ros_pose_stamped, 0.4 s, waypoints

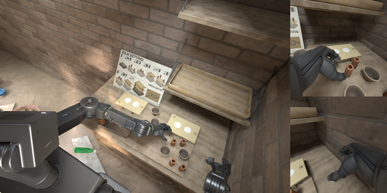R 469 -499 166, 56 32 -77, 50 -86 0, 70, tips 13 -2 104, 18 81 106, 3 81 105, -10 81 102, -23 79 90. L 504 -242 104, -1 -70 -71, -100 0 1, 44, tips 12 -11 104, 18 -68 105, 3 -68 105, -11 -68 103, -23 -70 92. Base. Camera 98 -270 897, 58 28 -77, 49 -87 5
right_pose: {position: {x: 0.4688, y: -0.4993, z: 0.1657}, orientation: {x: -0.907, y: -0.245, z: -0.331, w: 0.089}}
right_gripper: {position: 0.0702}
right_thumb: {thumb_x: 0.0126, thumb_y: -0.0022, thumb_z: 0.1045}
right_index: {index_x: 0.0176, index_y: 0.0806, index_z: 0.1056}
right_middle: {middle_x: 0.0034, middle_y: 0.0806, middle_z: 0.1052}
right_ring: {ring_x: -0.0104, ring_y: 0.0815, ring_z: 0.1022}
right_little: {little_x: -0.0230, little_y: 0.0787, little_z: 0.0903}
left_pose: {position: {x: 0.5037, y: -0.2425, z: 0.1043}, orientation: {x: 0.656, y: -0.652, z: 0.266, w: 0.272}}
left_gripper: {position: 0.0441}
left_thumb: {thumb_x: 0.0125, thumb_y: -0.0110, thumb_z: 0.1043}
left_index: {index_x: 0.0181, index_y: -0.0675, index_z: 0.1052}
left_middle: {middle_x: 0.0034, middle_y: -0.0678, middle_z: 0.1053}
left_ring: {ring_x: -0.0111, ring_y: -0.0677, ring_z: 0.1026}
left_little: {little_x: -0.0233, little_y: -0.0698, little_z: 0.0918}
base: {forward: 0.0000, left: 0.0000, turn_left: 0.000}

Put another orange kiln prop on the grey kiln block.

right_pose: {position: {x: 0.4688, y: -0.4989, z: 0.1660}, orientation: {x: -0.907, y: -0.245, z: -0.331, w: 0.089}}
right_gripper: {position: 0.0698}
right_thumb: {thumb_x: 0.0127, thumb_y: -0.0019, thumb_z: 0.1040}
right_index: {index_x: 0.0176, index_y: 0.0809, index_z: 0.1049}
right_middle: {middle_x: 0.0034, middle_y: 0.0805, middle_z: 0.1052}
right_ring: {ring_x: -0.0105, ring_y: 0.0820, ring_z: 0.1023}
right_little: {little_x: -0.0237, little_y: 0.0814, little_z: 0.0887}
left_pose: {position: {x: 0.5108, y: -0.2655, z: 0.0983}, orientation: {x: 0.658, y: -0.649, z: 0.271, w: 0.268}}
left_gripper: {position: 0.0443}
left_thumb: {thumb_x: 0.0126, thumb_y: -0.0116, thumb_z: 0.1042}
left_index: {index_x: 0.0180, index_y: -0.0676, index_z: 0.1052}
left_middle: {middle_x: 0.0034, middle_y: -0.0676, middle_z: 0.1053}
left_ring: {ring_x: -0.0110, ring_y: -0.0679, ring_z: 0.1026}
